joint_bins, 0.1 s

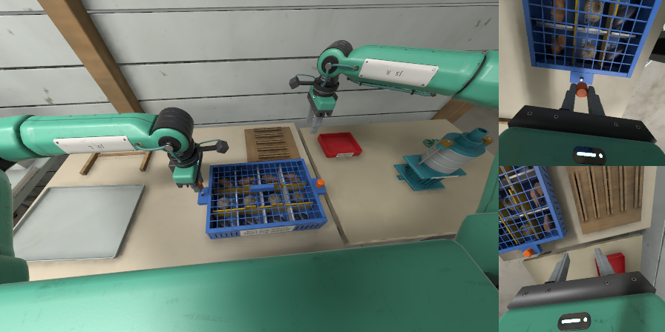R joints 109 49 -107 101 -79 85 -37, 588 -272 197, 0 -1 -100, 100 -6 0, 50. L joints 91 40 -90 131 -90 90 -2, 406 123 145, 0 1 -100, -100 5 0, 23. Torso joints 591. Base. Camera 127 -7 576, 61 -6 -79, -9 -100 0

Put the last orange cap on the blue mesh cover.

128 128 128 128 128 128 128 116 126 128 126 128 124 127 129 32 128 128 128 128
